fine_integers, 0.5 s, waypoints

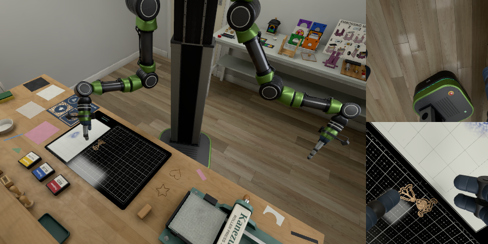R 425 -471 75, 16 -12 -98, -89 -44 -9, 58, tips 0 -38 136, 12 36 137, -12 37 137. L 311 716 86, 1 1 -100, 76 -64 0, 126, tips 0 75 145, 12 -74 147, -12 -74 147. Base. Camera 1044 96 898, -70 -8 -71, -15 99 4
42470,-47148,7503,26324,-16458,3096,5763,0,-3817,13609,1151,3624,13659,-1152,3688,13671,31143,71603,8640,-28445,-13215,-218,12610,0,7519,14543,1152,-7409,14653,-1152,-7409,14653,0,0,0

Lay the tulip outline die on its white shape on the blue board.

45509,-42909,5916,27452,-15236,30,5796,0,-3811,13616,1151,3614,13668,-1151,3679,13680,31140,71596,8653,-28448,-13217,-222,12610,0,7520,14542,1151,-7410,14652,-1152,-7410,14652,-1,11,5
